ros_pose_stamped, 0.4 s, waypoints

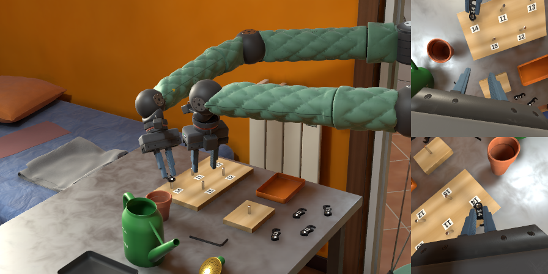R 983 -139 57, -3 57 -82, 100 5 0, 16. L 932 18 144, 0 -17 -99, -100 0 0, 41. Camera 1500 1529 961, -32 -85 -41, -93 37 -3
right_pose: {position: {x: 0.9826, y: -0.1390, z: 0.0571}, orientation: {x: -0.656, y: -0.692, z: -0.206, w: 0.219}}
right_gripper: {position: 0.0158}
left_pose: {position: {x: 0.9321, y: 0.0181, z: 0.1436}, orientation: {x: 0.705, y: -0.705, z: 0.059, w: 0.061}}
left_gripper: {position: 0.0405}

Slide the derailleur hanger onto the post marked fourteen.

right_pose: {position: {x: 0.9826, y: -0.1390, z: 0.0531}, orientation: {x: -0.653, y: -0.695, z: -0.207, w: 0.216}}
right_gripper: {position: 0.0002}
left_pose: {position: {x: 0.9318, y: 0.0174, z: 0.1428}, orientation: {x: 0.705, y: -0.704, z: 0.060, w: 0.061}}
